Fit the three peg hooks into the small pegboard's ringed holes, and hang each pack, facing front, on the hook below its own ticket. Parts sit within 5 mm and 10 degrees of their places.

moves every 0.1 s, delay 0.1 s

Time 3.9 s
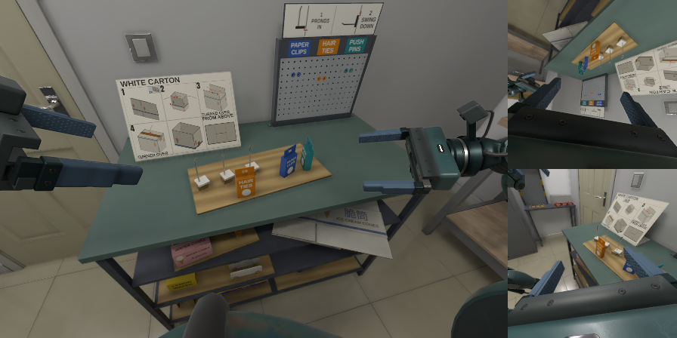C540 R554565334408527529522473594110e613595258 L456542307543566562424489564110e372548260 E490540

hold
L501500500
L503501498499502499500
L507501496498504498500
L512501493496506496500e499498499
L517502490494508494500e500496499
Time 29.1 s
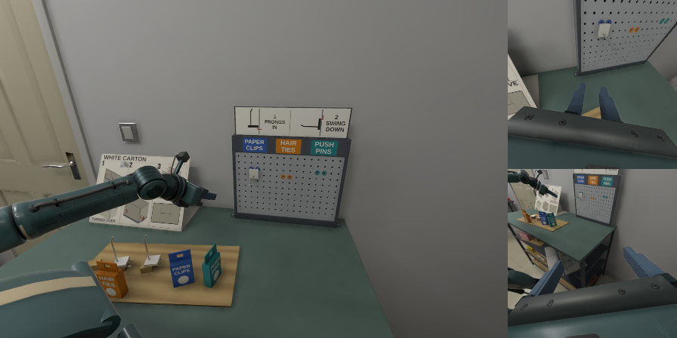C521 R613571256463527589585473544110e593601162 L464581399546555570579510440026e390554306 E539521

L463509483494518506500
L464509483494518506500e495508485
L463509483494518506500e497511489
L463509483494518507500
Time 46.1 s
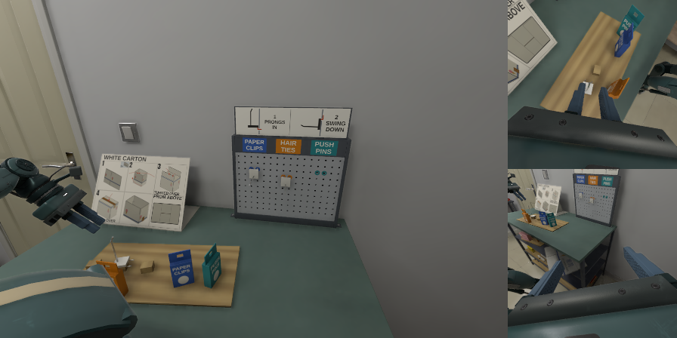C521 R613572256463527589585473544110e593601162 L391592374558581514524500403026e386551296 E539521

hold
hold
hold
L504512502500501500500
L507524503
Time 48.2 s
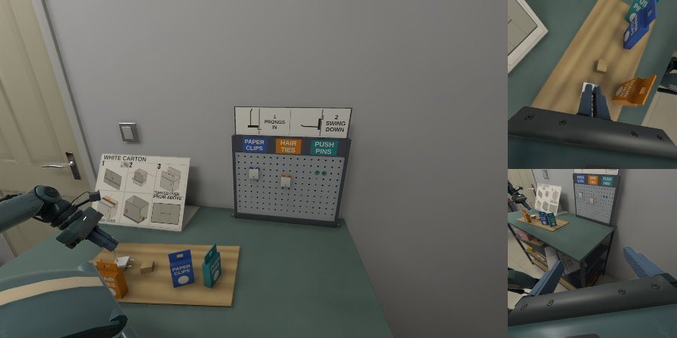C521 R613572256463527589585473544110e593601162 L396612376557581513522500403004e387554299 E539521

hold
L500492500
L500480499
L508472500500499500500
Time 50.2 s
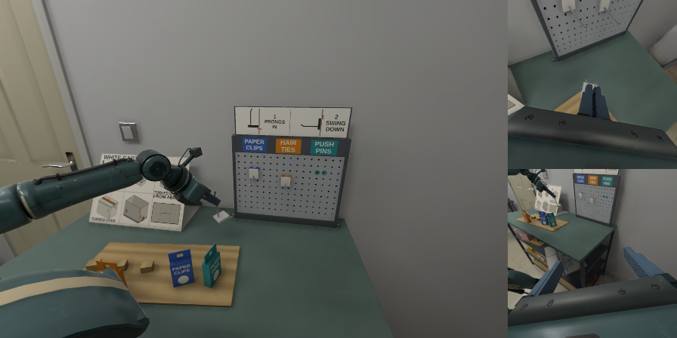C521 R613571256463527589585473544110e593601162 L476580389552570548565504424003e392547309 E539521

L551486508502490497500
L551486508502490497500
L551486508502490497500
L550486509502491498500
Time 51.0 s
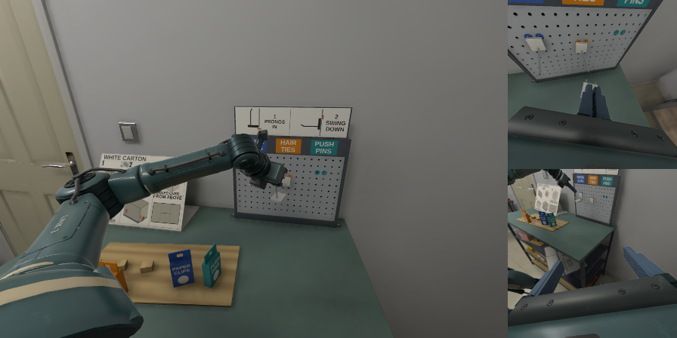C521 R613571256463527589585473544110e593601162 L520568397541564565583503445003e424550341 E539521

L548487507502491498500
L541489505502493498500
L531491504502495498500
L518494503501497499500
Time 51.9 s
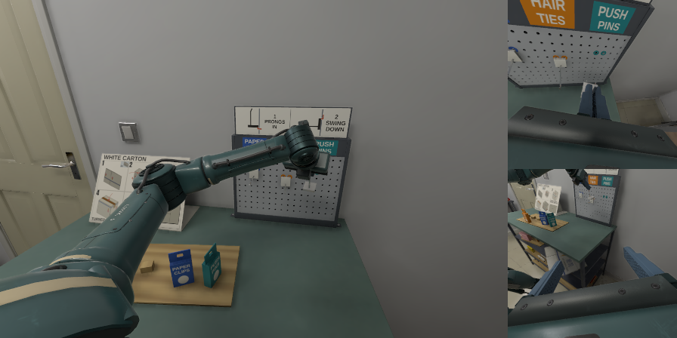C521 R613571256463527589585473544110e593601162 L543562400534560573590501457003e453548349 E539521

B503495504
B509487510
B515479515
L503501500500499500500 B517475517
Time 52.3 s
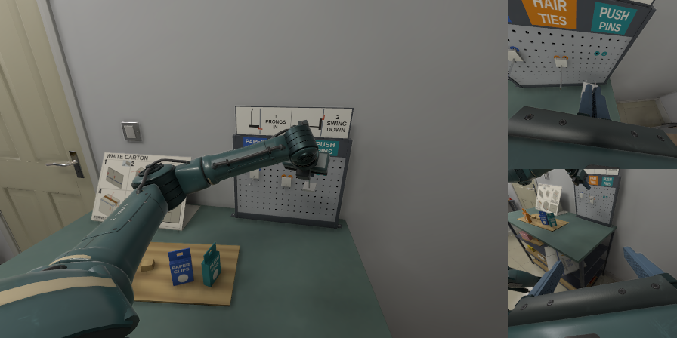C521 R613571256463528589585473544110e592601162 L543562400534560573590501457003e453548349 E539521

L501500500 B516476517
L499499500500500500500 B512483513
B506492506
hold
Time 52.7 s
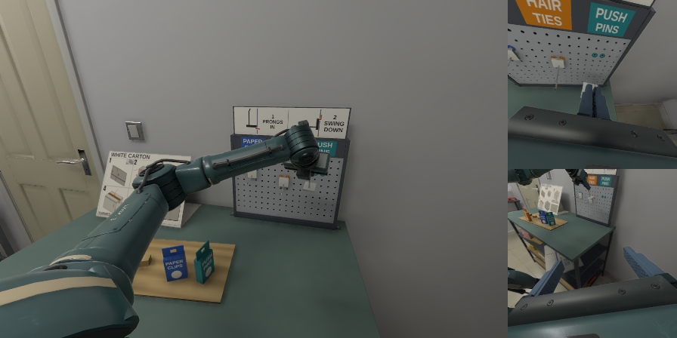C520 R612571256462527589586473545110e592601162 L543562400533560573591501458003e452548349 E539521

L499500500 B499500500
B500499501
B502497502
B503496503
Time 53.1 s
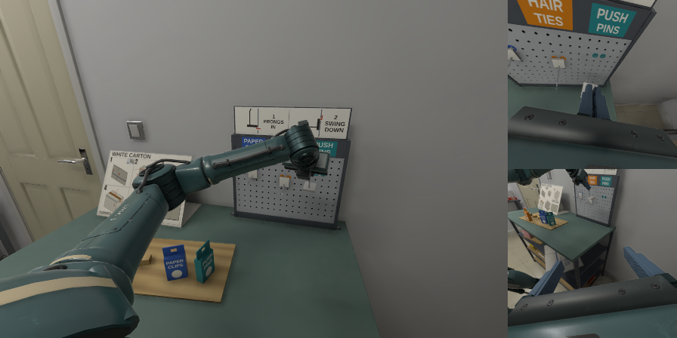C520 R613571256463527589585473544110e593601162 L543562400533560573590501457003e453548349 E539521

B503496504
B503495504
B504494504
B505493504
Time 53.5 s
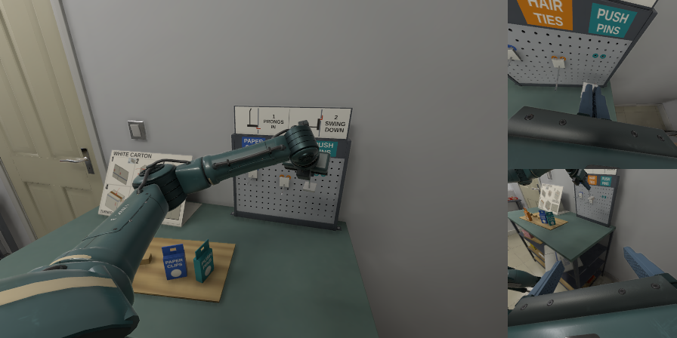C521 R613571256463528589585473544110e593601162 L543562400533560573590501457003e453548349 E539521

B505493505
B505493506
B505492506
B506491506
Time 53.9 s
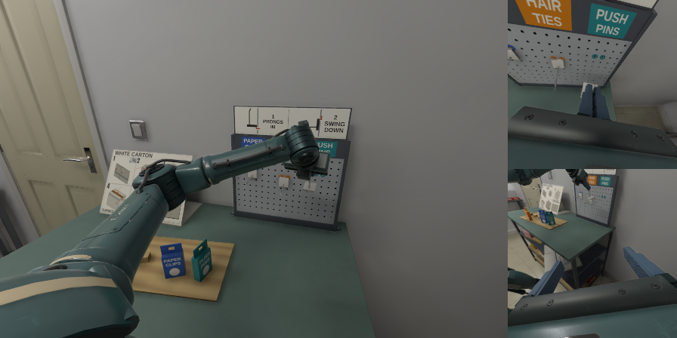C521 R613571256463527589585473544110e593601162 L543562400533560573590501457003e453548349 E539521

B506491506
B506492506
B506492506
B506491507
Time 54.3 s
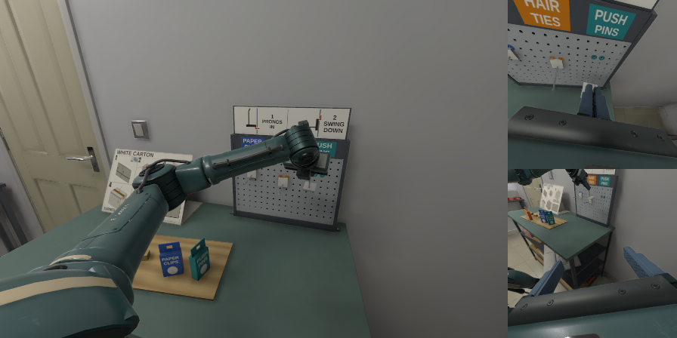C521 R613571256463527589585473544110e593601162 L543562400533560573591501457003e453548349 E539521

B506491507
B505491506
B505492506
B505492506
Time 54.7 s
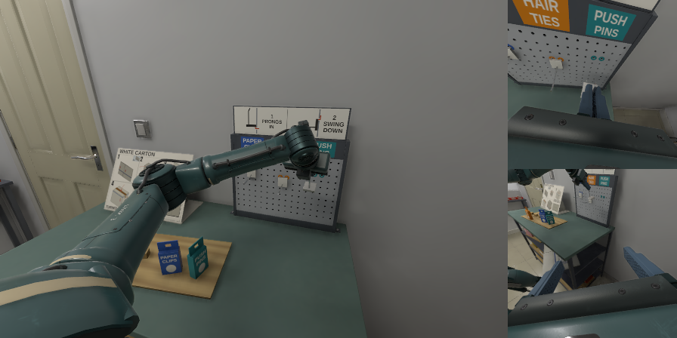C521 R613571256463527589585473544110e593601162 L543562400533560573590501457003e453548349 E539521

B505492505
B505493505
B505494505
L499500500 B504494504
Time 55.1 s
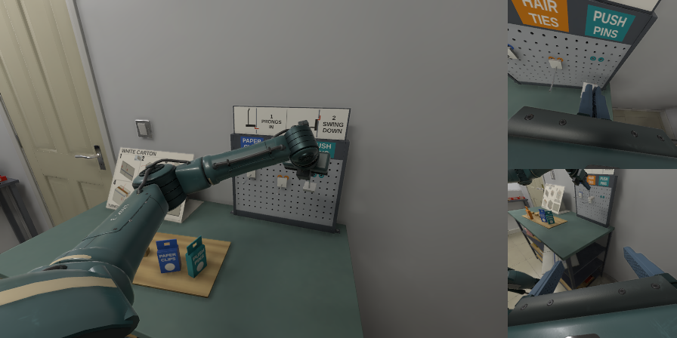C520 R613571256463527589585473544110e593601162 L543562400533560573590501457003e453548349 E539521

B504494504
B503495504
B502496503
B502497502
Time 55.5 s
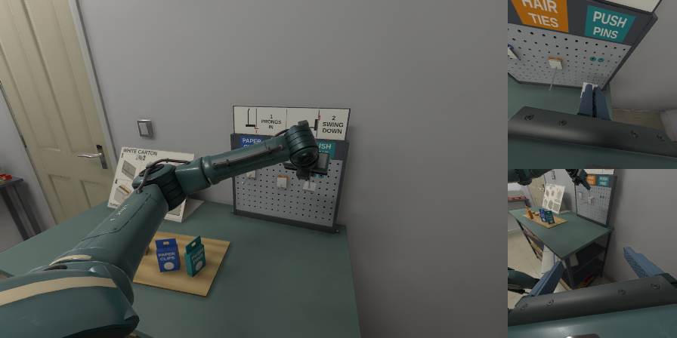C521 R613571256462527589585473544110e593601162 L543562400533560573590501457003e453548349 E539521

hold
B501499501
hold
hold
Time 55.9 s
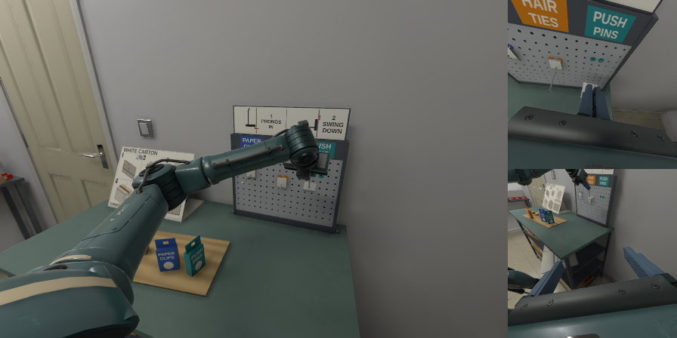C521 R613571256463527589585473544110e593601162 L543562400533560573591501457003e453548349 E539521

hold
B501499500
B501499501
B501498501
B501498501
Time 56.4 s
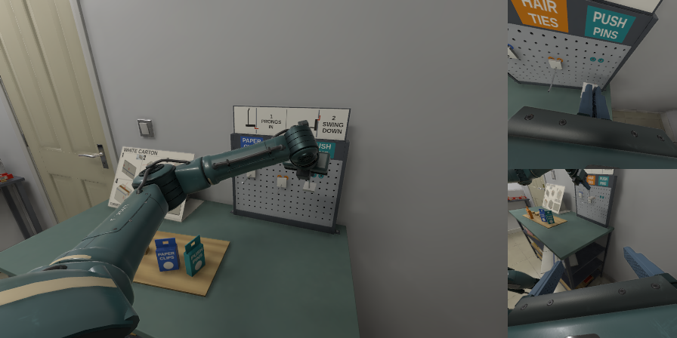C521 R613571256463527589585473544110e593601162 L543562400533560573590501457003e453548349 E539521

B501498502
B501498502
B502498502
B502497502
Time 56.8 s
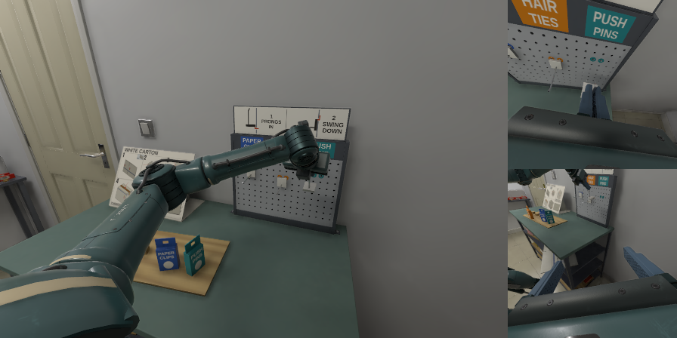C521 R613571256463527589585473544110e593601162 L543562400533560573591501457003e453548349 E539521

B502497502
B502497502
B502497502
B503496503
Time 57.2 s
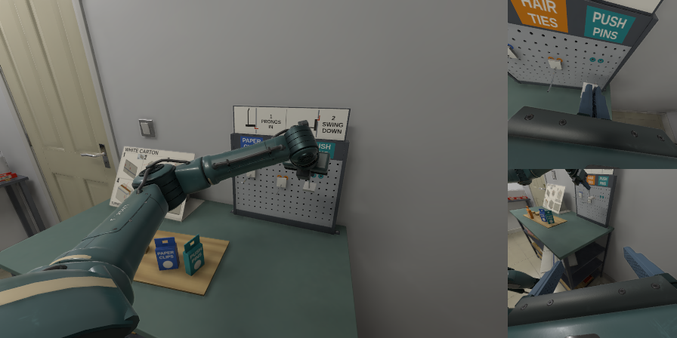C520 R613571256463527589585473544110e593601162 L543562400533560573590501457003e453548349 E539521

B503496503
B503496503
B502496503
B502496503
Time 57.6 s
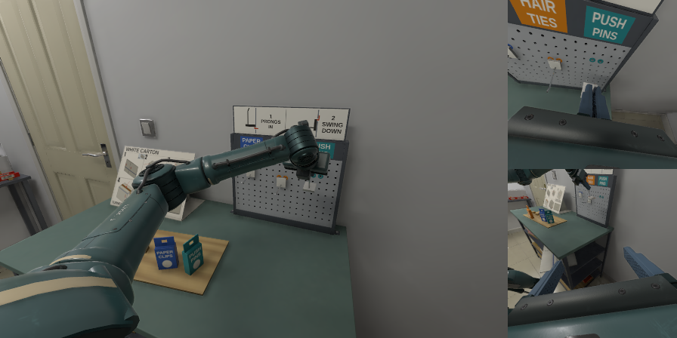C521 R613571256463527589585473544110e593601162 L543562400533560573590501457003e453548349 E539521

B503496503
B503496503
B503496503
B503495503
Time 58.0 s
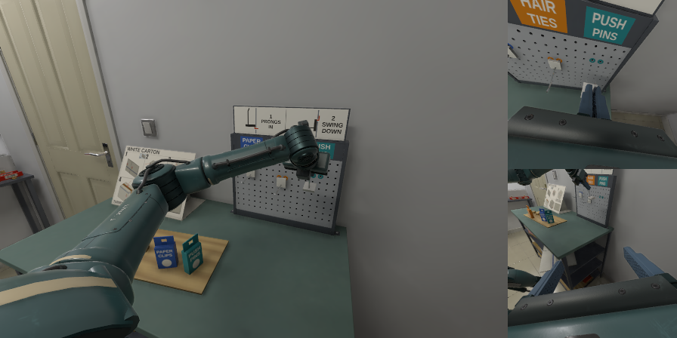C521 R613571256463527589585473544110e593601162 L543562400533560573590501457003e453548349 E539521

B503495503
B503495503
B503496503
B503496504
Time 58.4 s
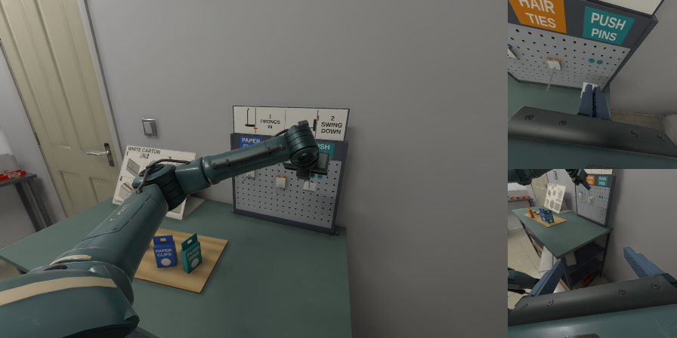C521 R613571256463527589585473544110e593601162 L543562400533560573590501457003e453548349 E539521

B503496504
B503496503
B503496502
B503496503
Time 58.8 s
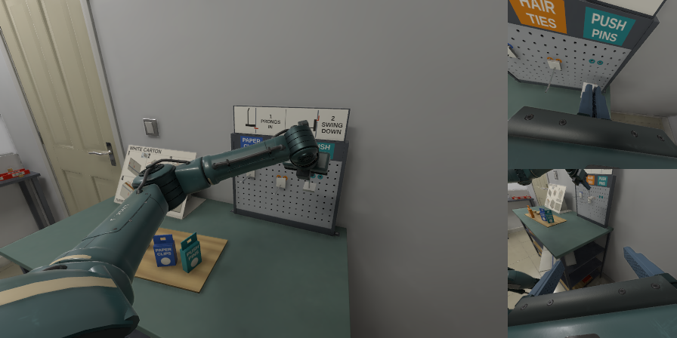C521 R613571256463527589585473544110e593601162 L543562400533560573590501457003e453548349 E539521

B503496503
B502496503
B502496503
B502496502
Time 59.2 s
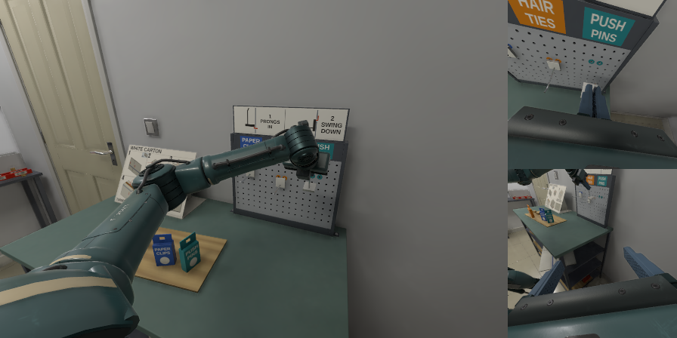C521 R613571256463527589585473544110e593601162 L543562400533560573590501457003e453548349 E539521

B502497502
B502497502
B502497502
B502498502
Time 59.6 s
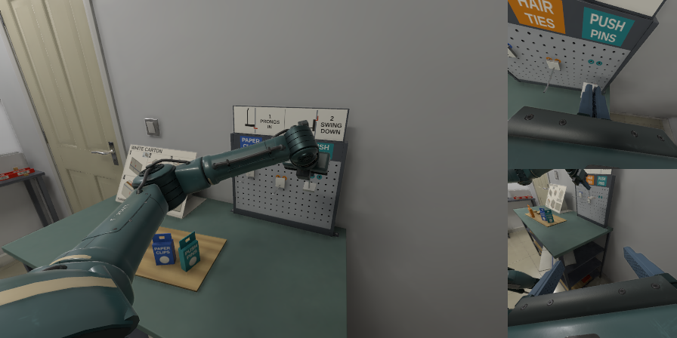C521 R613571256463527589585473544110e593601162 L543562400533560573591501457003e453548349 E539521

B502498502
hold
B501498501
hold
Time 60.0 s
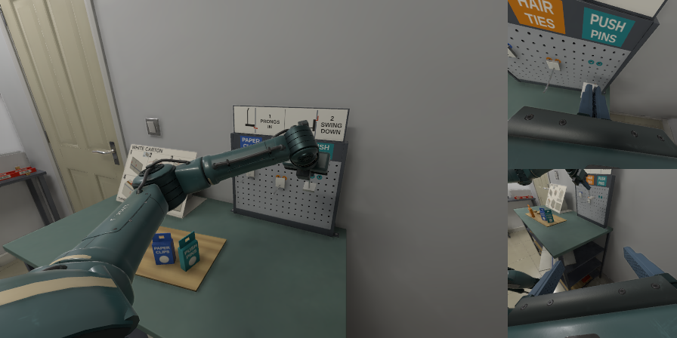C521 R613571256463527589585473544110e593601162 L543562400533560573590501457003e453548349 E539521

B501499501
hold
B500499501
hold
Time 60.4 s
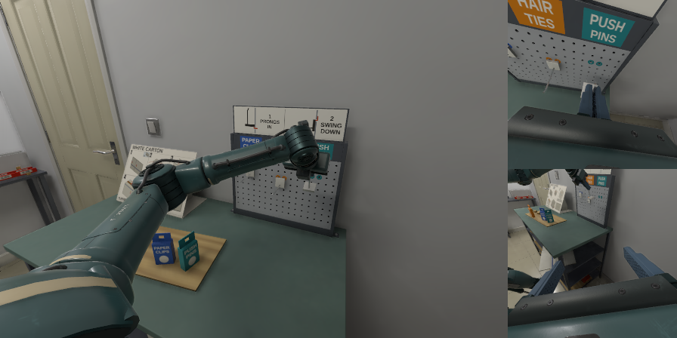C521 R613571256463527589585473544110e593601162 L543562400533560573591501457003e453548349 E539521

B504494504
B509487509
B513481514
B514480515
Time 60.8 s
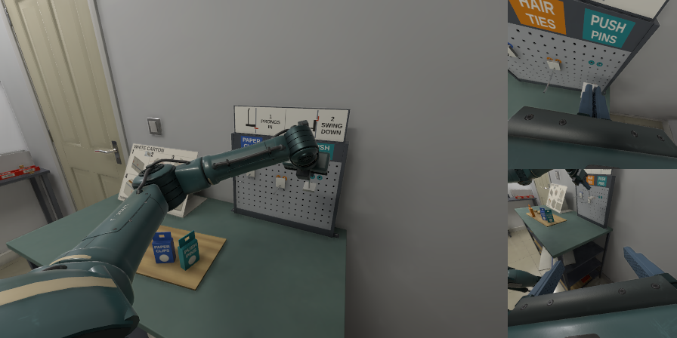C521 R613571256463528589585473544110e594601162 L543562400534560573591501457003e454548349 E539521

B511485511
B505493505
hold
hold
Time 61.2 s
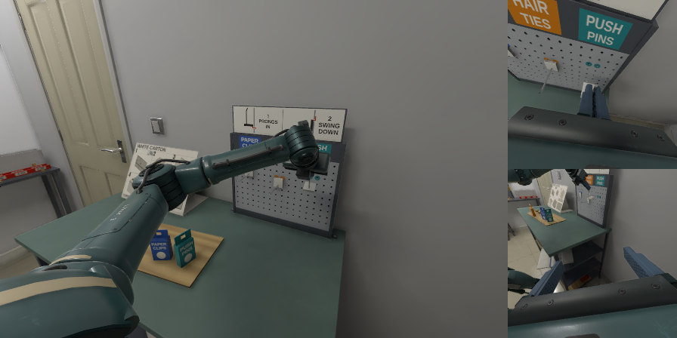C521 R612572256462527589586473545110e593601162 L543562400533560573591501457003e453548349 E539521

hold
hold
hold
L500500501
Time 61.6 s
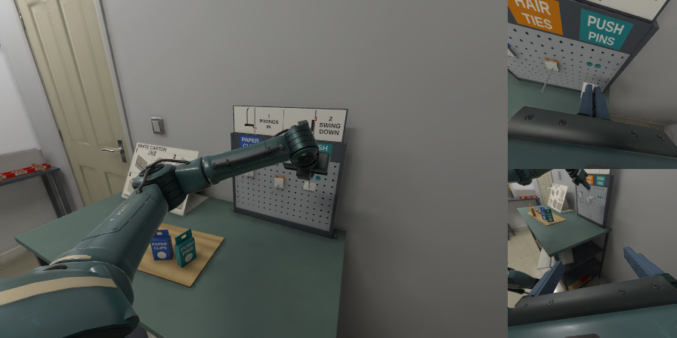C521 R613571256463527589585473544110e593601162 L543562400533560573590501457003e453548349 E539521

L504500509
L509499518
L510499520
L508499516
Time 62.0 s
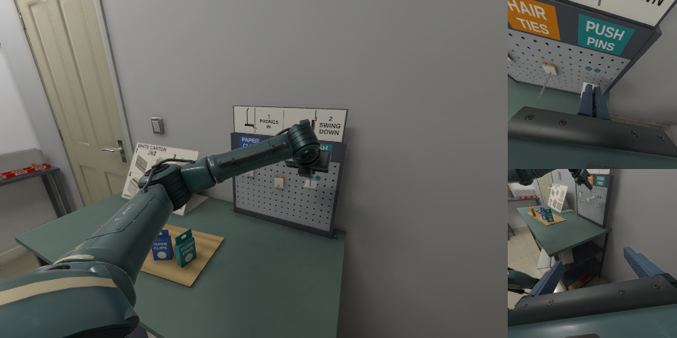C521 R613571256463527589585473544110e593601162 L546562405533560573591501458003e456548349 E539521

L505500510
L502500505
hold
L500500501
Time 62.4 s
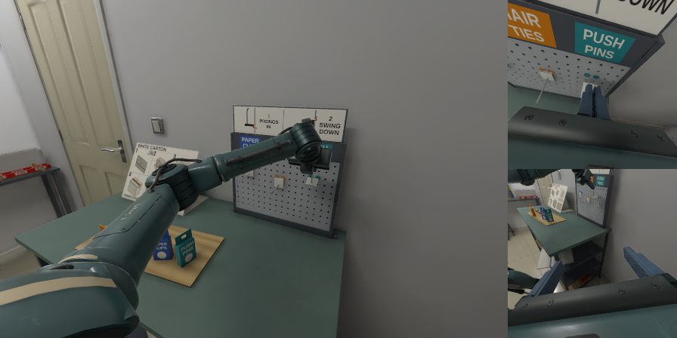C521 R613571256463527589585473544110e593601162 L547562409533560573590501457003e459548349 E539521

hold
hold
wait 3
L501500503
L503499506
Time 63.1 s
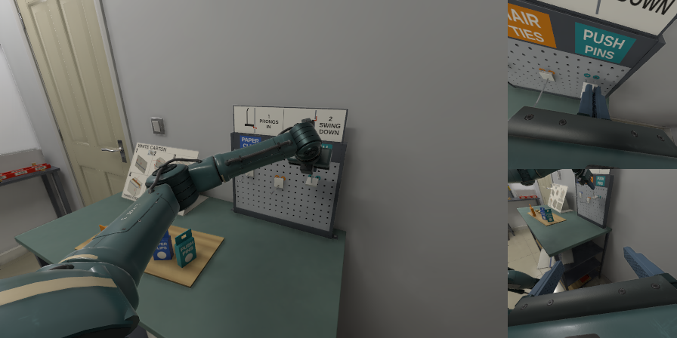C521 R613571256463527589585473544110e593601162 L547562409533560573590501457003e459548349 E539521

L503499506
L503499505500500499500
L503499505
L502500506
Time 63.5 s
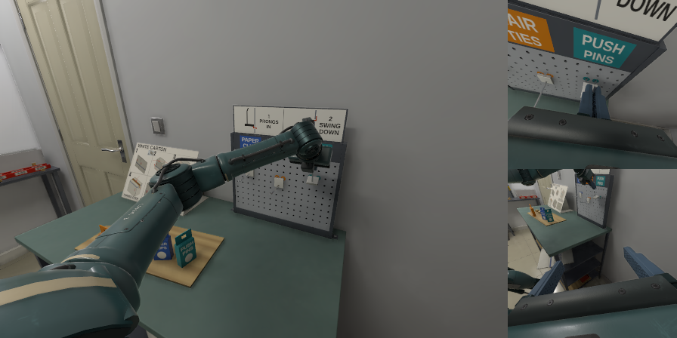C521 R613571256463527589585473544110e593601162 L549562412534560573591500457003e461548349 E539521

L502499505
L502498504
L501498503
hold
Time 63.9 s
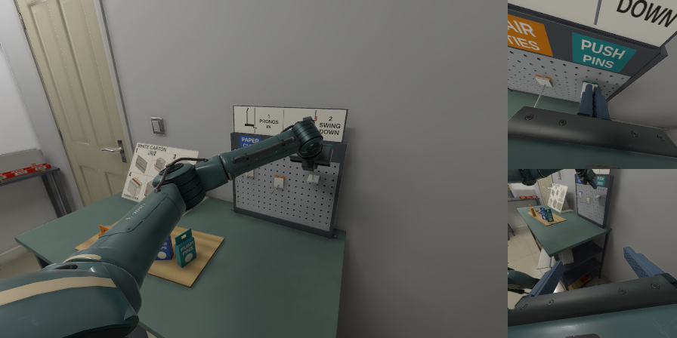C521 R613571256463527589585473544110e593601162 L550561414534560573591500458003e463548349 E539521

hold
L500500500
hold
L500501500503500499500
L499503499506500497500
L498505497510500495500
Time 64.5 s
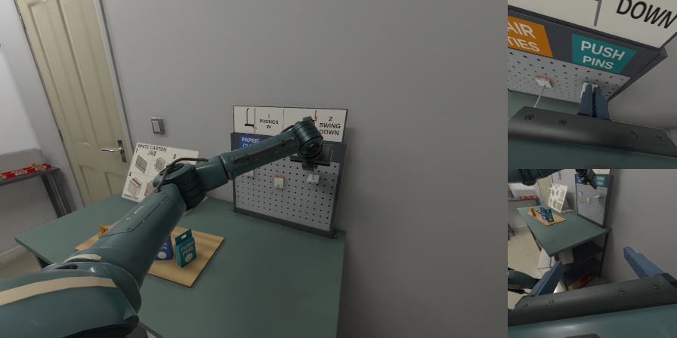C521 R613571256463527589585473544110e593601162 L550561414534558574591501458003e463548349 E539521

L497506496514500494500
L497508495515500493500e481513499
L498508495515500493500e483513498
L498508496515500493500e487515498
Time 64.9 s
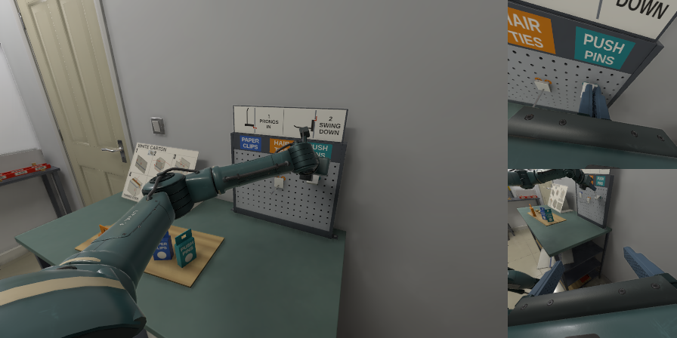C521 R613571256463527589585473544110e593601162 L549564412539540583591501458003e455554349 E539521

L498508496515500493500
L498509497515500493500
L498509498515500493500
L498509499515500493500
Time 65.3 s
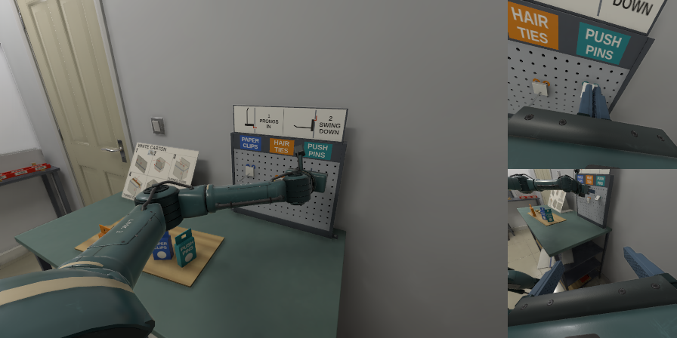C521 R613571256463527589585473544110e593601162 L548567410542517589590501457003e451561348 E539521

L499509499516500493500
L499510500516500492500
L499510501515500492500e505517496
L500510502515500493500e508515496
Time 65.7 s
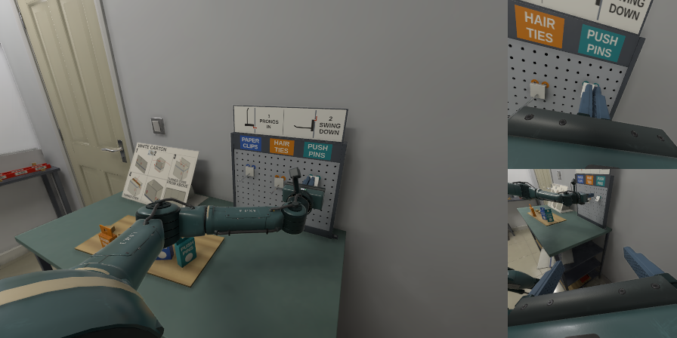C520 R613571256463527589585473544110e593601162 L547572409543491590590500457003e450570346 E539521

L500511502515499493500e511516496
L500512503515499493500
L501511504515499493500
L501510505514499493500
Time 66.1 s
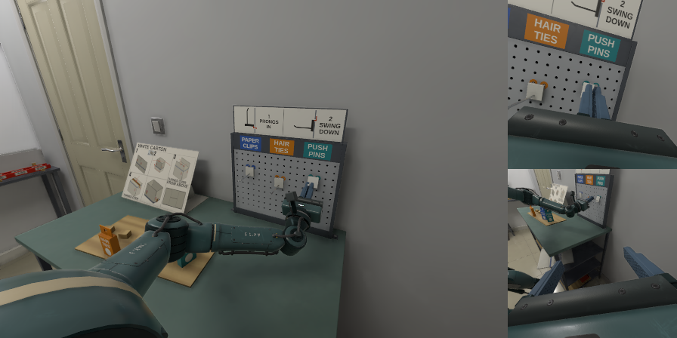C520 R613571256463527589585473544110e593601162 L547576409541465585590500457003e454577344 E539521

L501511505513499494500
L501509505511500496500
L501507505508500497500
L501503504504499498500
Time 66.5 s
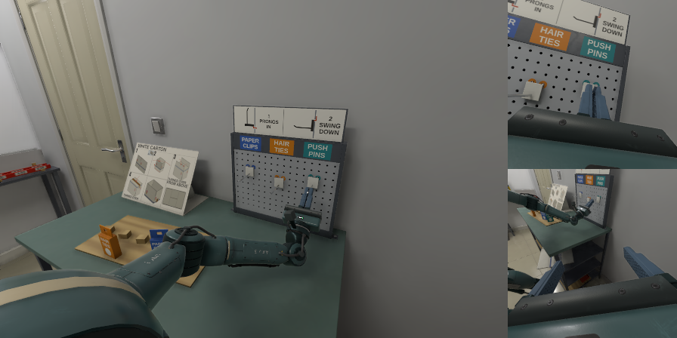C520 R613571256463527589585473544110e593601162 L547581409537444574590501456003e463583342 E539521

hold
hold
L500500503499499500540
L500500503499499500540
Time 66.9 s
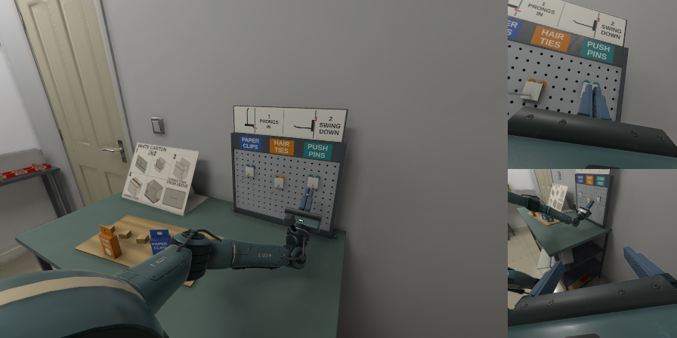C520 R613571256463527589585473544110e593601162 L547581409535440572590501456003e466584341 E539521

L501499502499500500540
L500499500500500500540
L500500500500500500540
L500500500500500500535
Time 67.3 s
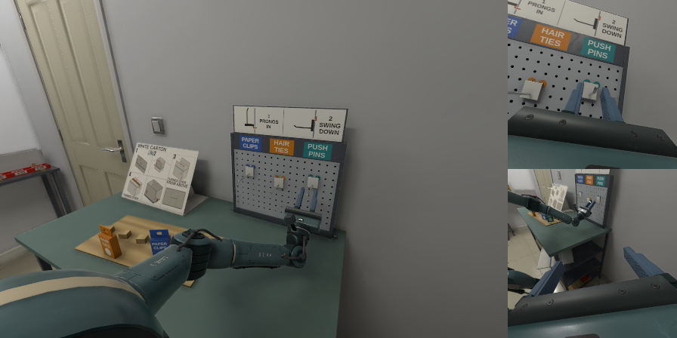C521 R613571256463527589585473544110e593601162 L547581410535441572590500457036e466584341 E539521

hold
hold
hold
hold
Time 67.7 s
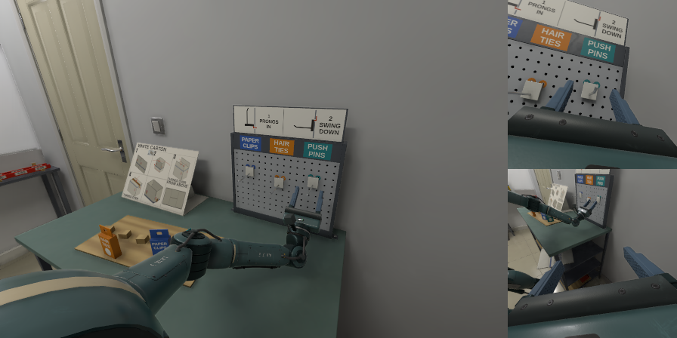C521 R613571256463527589585473544110e593601162 L547581410535441572590500457071e466584341 E539521

L499500498
L494500488
L489500478498500501500
L489499478493500503500
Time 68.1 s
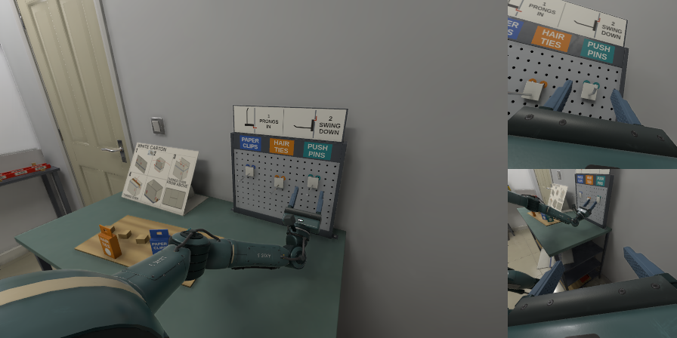C521 R613571256463527589585473544110e593601162 L546581408535441572590500457071e463584341 E539521

L492497484489499506500e472490503
L496496490486500508500
L498496494484500508500
L498496496483500507500
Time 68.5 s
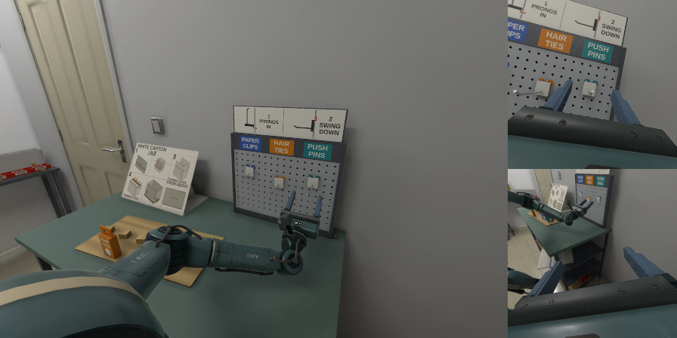C521 R613571256462527589585473544110e593601162 L543581400539456581590501457071e451581342 E539521

L499496497483500507500
L499496496483500508500
L498496496483500508500
L497496496484500508500e494481505
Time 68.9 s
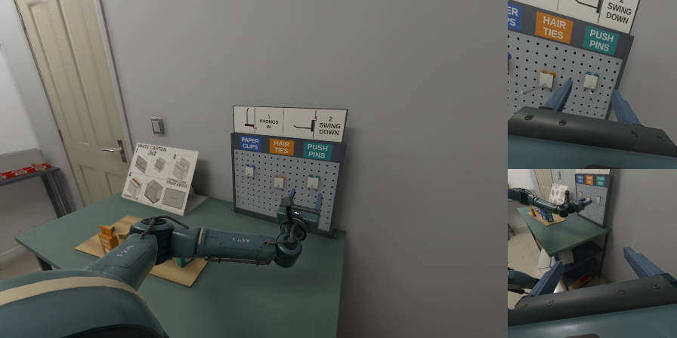C521 R613571256463527589585473544110e593601162 L542579398542483589590500457071e445576343 E539521

L498497495483500508500
L498498494483500508500
L497498494483500508500
L493499494483498507500
